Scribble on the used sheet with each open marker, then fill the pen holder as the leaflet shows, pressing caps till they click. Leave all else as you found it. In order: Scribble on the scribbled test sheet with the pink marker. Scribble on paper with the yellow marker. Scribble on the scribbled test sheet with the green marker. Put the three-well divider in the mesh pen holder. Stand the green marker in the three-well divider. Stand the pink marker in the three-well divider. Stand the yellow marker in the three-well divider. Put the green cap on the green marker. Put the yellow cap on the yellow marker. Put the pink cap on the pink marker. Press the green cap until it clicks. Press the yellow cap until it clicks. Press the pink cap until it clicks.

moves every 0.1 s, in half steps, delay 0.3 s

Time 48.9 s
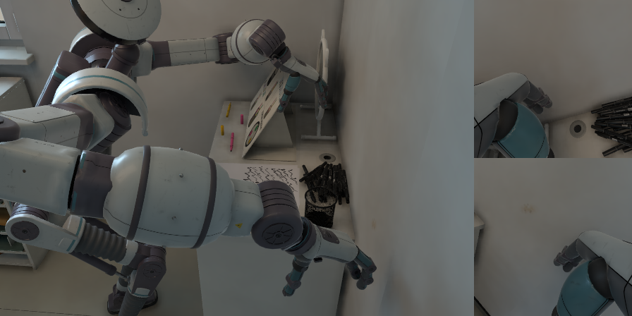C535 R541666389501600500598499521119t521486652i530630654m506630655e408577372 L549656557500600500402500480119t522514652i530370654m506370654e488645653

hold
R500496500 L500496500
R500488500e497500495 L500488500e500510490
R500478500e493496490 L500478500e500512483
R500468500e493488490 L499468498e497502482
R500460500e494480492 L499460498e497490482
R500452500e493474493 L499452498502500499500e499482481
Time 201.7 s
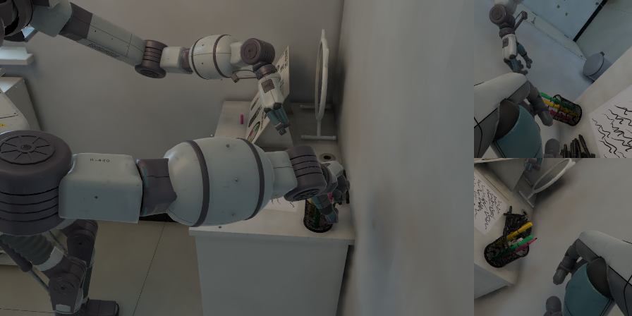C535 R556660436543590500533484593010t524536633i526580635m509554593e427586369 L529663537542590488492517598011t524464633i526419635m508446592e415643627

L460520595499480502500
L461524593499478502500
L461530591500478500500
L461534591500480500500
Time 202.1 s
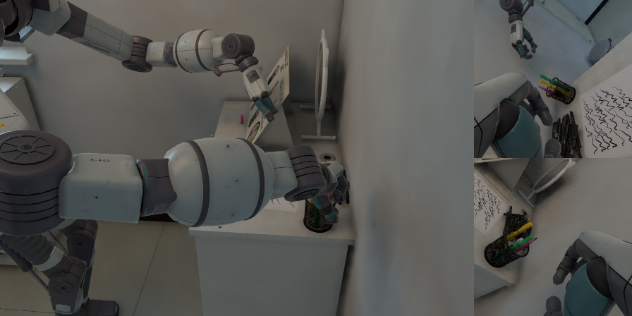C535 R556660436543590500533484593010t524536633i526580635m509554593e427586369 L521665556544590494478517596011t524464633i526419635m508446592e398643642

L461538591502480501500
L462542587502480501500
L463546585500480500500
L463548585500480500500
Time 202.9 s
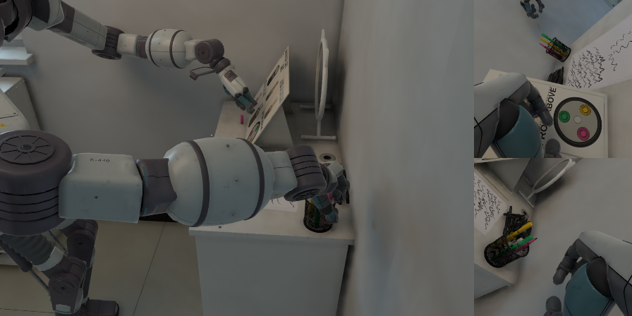C535 R556660436543590500533484593010t524536633i526580635m509554593e427586369 L505682596542590507449517584011t524464633i526419635m508446592e365637661

L466544582500482500500
L470536566502484501500
L480526548502488501500
L490516526
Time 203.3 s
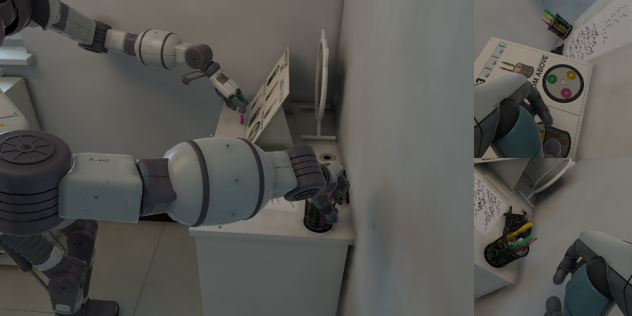C535 R556660436543590500533484593010t524536633i526580635m509554593e427586369 L496694617540591514436517574011t524464633i526419635m508446592e353633666

hold
L500500500
hold
L502500499
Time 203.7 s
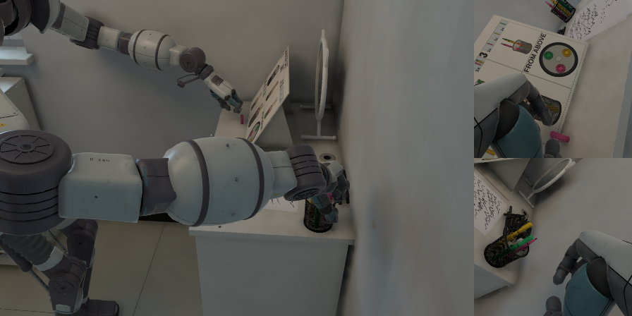C535 R556660436543590500533484593010t524536633i526580635m509554593e427586369 L493697624539591516432517571011t524465633i526419635m508446592e349631667

L521506500500498500500
L540514499
L547520497
L540524497
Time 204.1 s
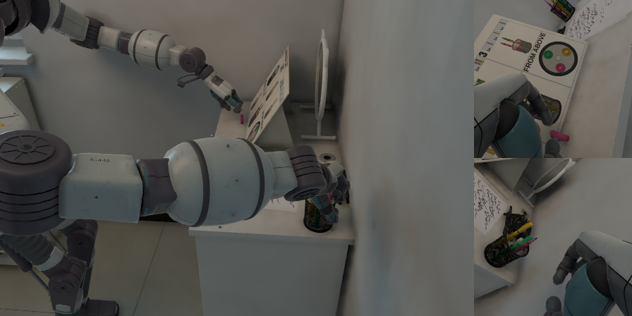C535 R556660436543590500533484593010t524536633i526580635m509554593e427586369 L495698624539590517431517571011t524465633i526419635m508446592e350632666

L521528500
L506526502
L500516500
hold
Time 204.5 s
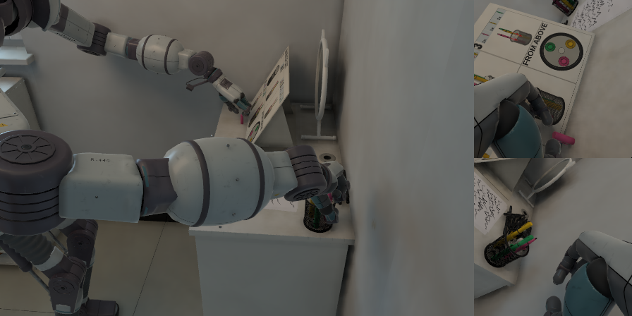C535 R557660436543590500533484593010t524536633i526580635m509554593e427586369 L503702624539591517431516571011t524465633i526419635m508446592e357638662

hold
Lt500498500i500502500
Lt500495500i500505500
hold
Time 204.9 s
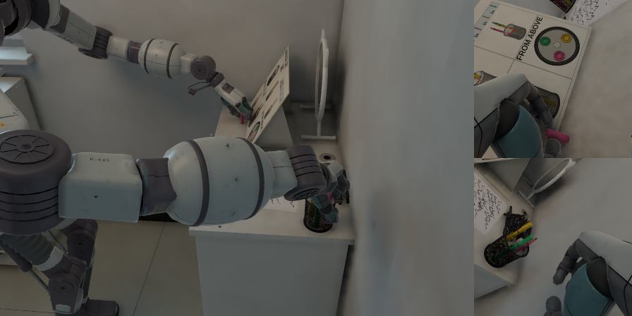C535 R556660436543590500533484593010t524536633i526580635m509554593e427586369 L503705624539591517431517571011t524465633i526419635m508446592e357639661

Li500505500
Lt500498500i501505500
Lt500498500i501505500
Lt500497500i501505500
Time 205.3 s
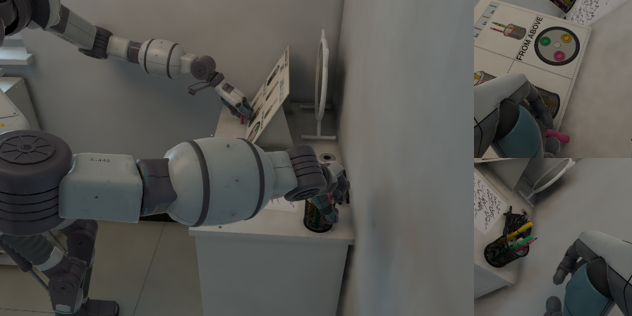C535 R556660436543590500533484593010t524536633i526580635m509554593e427586369 L503705624539591517431517571004t524460633i526424635m508446592e357639661

Lt500497500i500505500
Lt500501500i500501500
Lt500498498i500502498
Lt501495497i501504497m500500497
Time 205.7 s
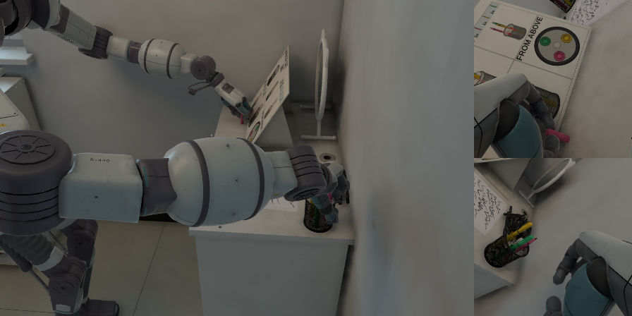C535 R556660436543590500533484593010t524536633i526580635m509554593e427586369 L503705624539591517431516571000t524458633i527429636m508446592e357639661

Lt501493497i501506497m500500496
hold
Lt501493498i501506498m500500496
Lm500500496
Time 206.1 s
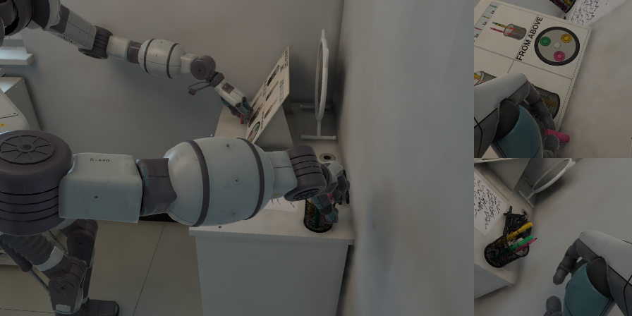C535 R556660436543590500533484593010t524536633i526580635m509554593e427586369 L503705624539591517431516571000t524457633i527431635m509446590e357639661

Lt501493497m500500496
Lm500500496
L498496499
L492476498m500500496
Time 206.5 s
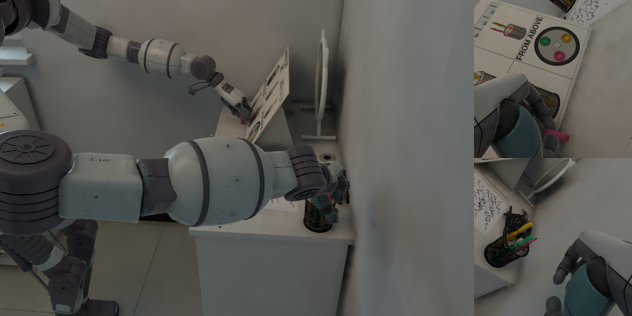C535 R556660436543590500533484593010t524536633i526580635m509554593e427586369 L503705624539591517431516571000t524457633i527431635m509446586e357639661

L490456493499502502500
L494446465499508502500
L501444434500516500500m500499498
L507446417500520500500
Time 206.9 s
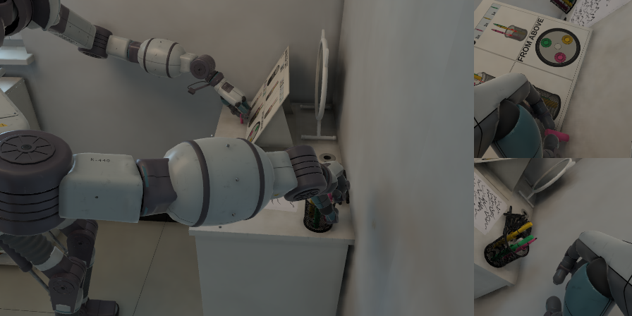C535 R556660436543590500533484593010t524536633i526580635m509554593e427586369 L501700623539591517431516571000t524457633i527431635m509446581e356637663

L511446412499522502500
L510446409499522502500
L510446409500522500500
L510446407498522499500
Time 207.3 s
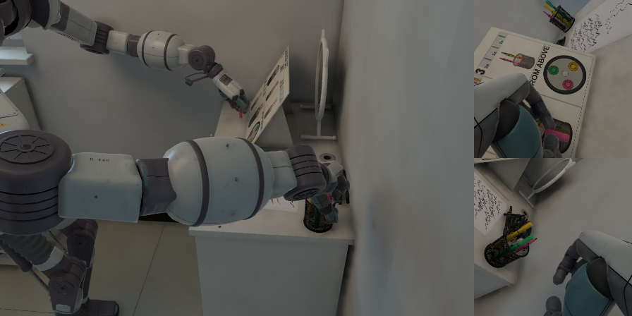C535 R556660436543590500533484593010t524536633i526580635m509554593e427586369 L502688606540591511442516580000t524457633i527431635m509445579e362636663

L512446410498522501500
L516450409499522502500
L523456407499522502500
L527460406498522501500
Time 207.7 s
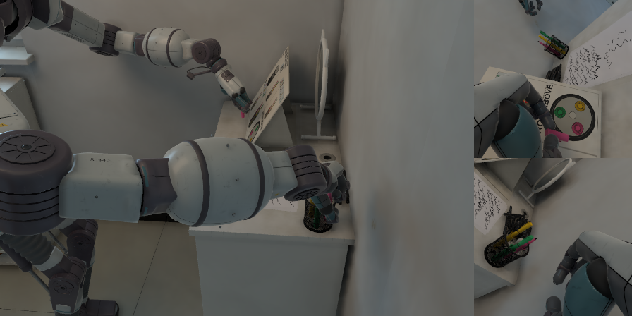C535 R556660436543590500533484593010t524536633i526580635m509554593e427586369 L505676586542591505456516588000t524457633i527431635m509445579e373637659

L533462408498522499500
L537468407500522500500
L542474406500522500500
L548478408500522500500
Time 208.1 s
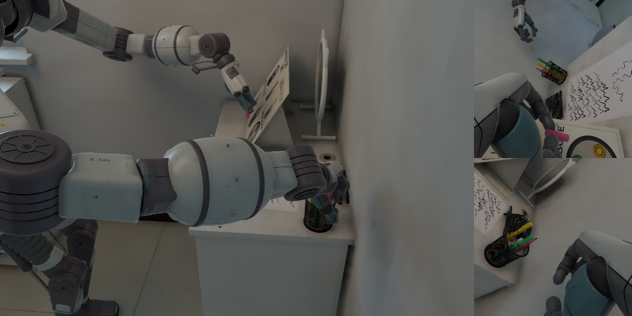C535 R556660436543590500533484593010t524536633i526580635m509554593e427586369 L509668567542591498469516594000t524457633i527431635m509445579e389640650

L551484409500520500500
L555488410499520502500
L560494413498520499500
L564496416498520499500
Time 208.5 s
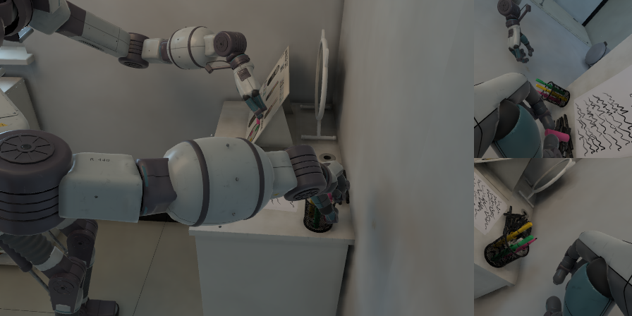C535 R556660436543590500533484593010t524536633i526580635m509554593e427586369 L520662544541591491487516598000t524457633i527431635m509445579e407641635

L564500416500518500500
L564498416501518498500
L564500416501518498500
L566500417500518500500
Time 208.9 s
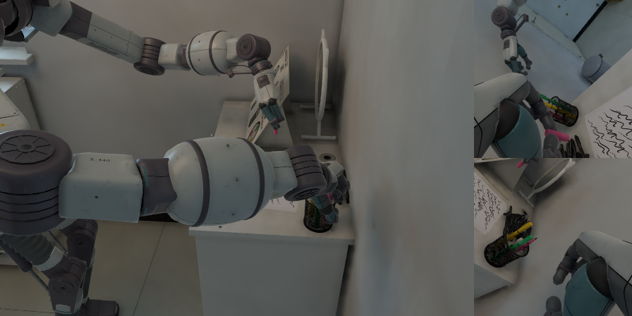C535 R556660436543590500533484593010t524536633i526580635m509554593e427586369 L532661527538591484501516599000t524457633i527431635m509445579e425639617

L566500417500518500500
L564502416501516498500
L562504414501516498500
L557510412501512498500
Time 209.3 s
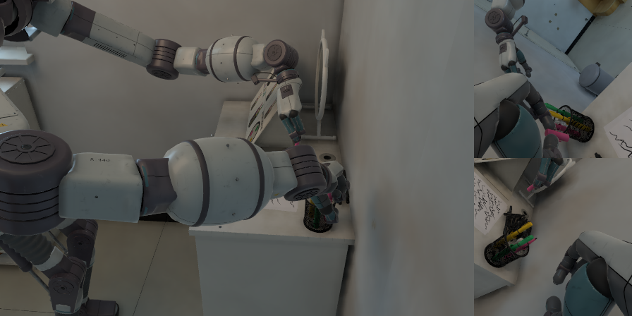C535 R556660436543590500533484593010t524536633i526580635m509554593e427586369 L546661508535591479515517597000t524457633i527431635m509445579e441632595

L550516414
L536518427502500499500
L526512447e520458437
L514506475e512476474
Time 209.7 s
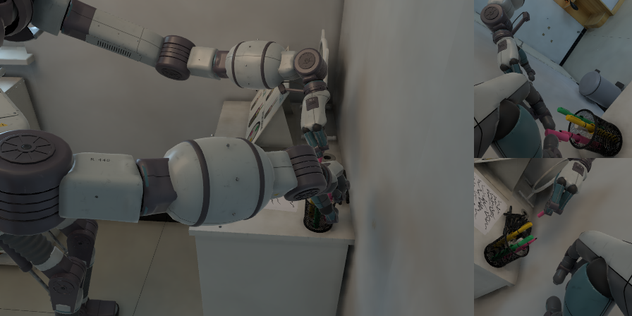C535 R556660436543590500533484593010t524536633i526580635m509554593e427586369 L559663489533591474526518595000t524457633i527431635m509445579e452620569

L505502497
hold
hold
L499502498501500498500
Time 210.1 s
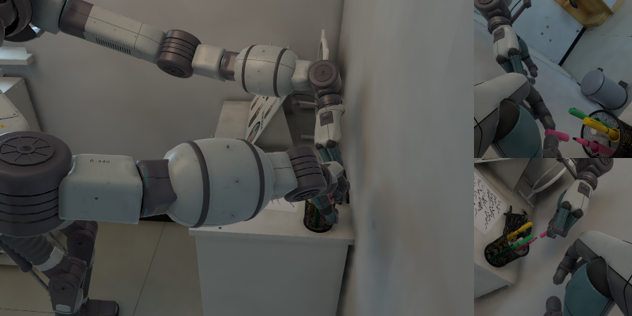C535 R556660436543590500533484593010t524536633i526580635m509554593e427586369 L563665479533591475526516595000t524457633i527431635m509445579e454614560

L497504497503500497500
L496504499503500497500
L498504499502500499500
L498504499502500499500
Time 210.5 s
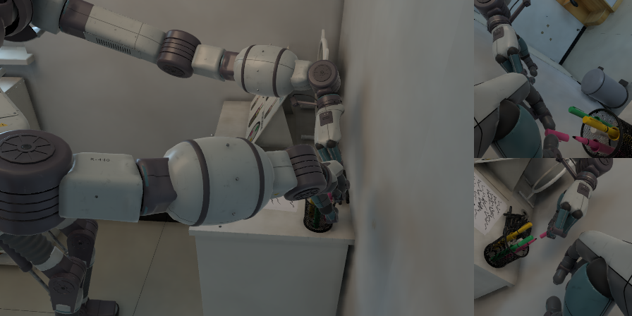C535 R556660436543590500533484593010t524536633i526580635m509554593e427586369 L563665479534591476526516595000t524457633i527431635m509445579e454615561

L498502499503500497500
L496504499
L498506499502500499500
L500510500
